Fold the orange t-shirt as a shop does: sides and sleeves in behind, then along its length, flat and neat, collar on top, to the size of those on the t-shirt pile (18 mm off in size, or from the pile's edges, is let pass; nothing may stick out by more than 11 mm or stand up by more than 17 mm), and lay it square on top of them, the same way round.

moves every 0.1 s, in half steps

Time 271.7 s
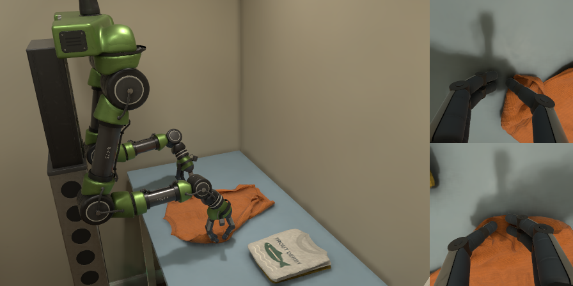C523 R498715537500600500401500483014t500484645i512515647m488515647e403651499 L461716636500600500574500433014t500516646i512485647m488485646e374654604

R517500464498530499500
R517502464498530499500
R517502464498532499500
R518502466500532500500
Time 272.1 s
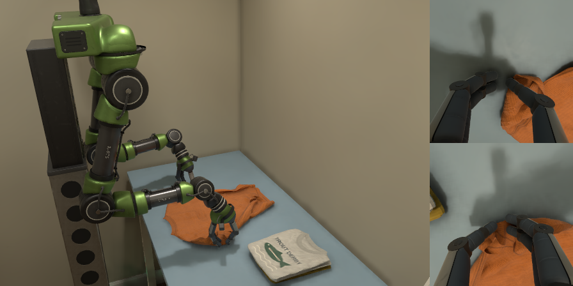C523 R501716531500600500400500501014t500484645i512515647m488515647e403652502 L461716636500600500574500433014t500516646i512485647m488485646e374654604

R517502468500530500500
R515502467500528500500
R513500466498528499500
R514500469498528499500
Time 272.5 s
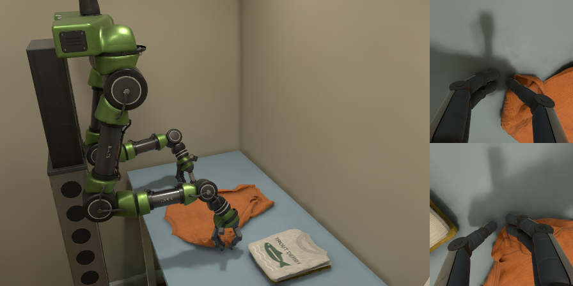C523 R503716526499600500401499517014t500484645i512515647m488515647e404652504 L461716636500600500574500433014t500516646i512485647m488485646e374654603

R513500473498524499500
R511500476500520500500
R507500481500516500500 Lt500501500
R503500488
